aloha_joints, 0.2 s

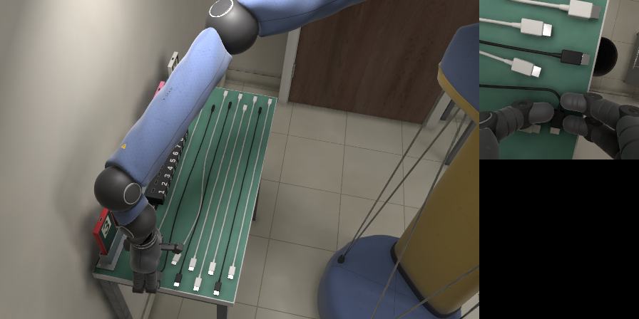R joints 61 24 -82 62 -73 -20 63, 859 -173 802, -1 1 -100, 51 86 0, 9, tips 0 -18 158, 15 11 160, -15 16 159. Torso joints 928. Base. Camera 896 324 1889, -28 -54 -79, -91 41 4
[1.072, 0.417, -1.429, 1.076, -1.282, -0.356, 1.104, 0.06, 0.000, -0.018, 0.158, 0.015, 0.011, 0.160, -0.015, 0.016, 0.159, 0.928, 0.000, 0.000, 0.000]

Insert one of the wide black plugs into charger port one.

[1.071, 0.416, -1.430, 1.073, -1.282, -0.356, 1.101, 0.06, 0.000, -0.019, 0.158, 0.015, 0.006, 0.160, -0.015, 0.017, 0.160, 0.928, 0.000, 0.000, 0.000]
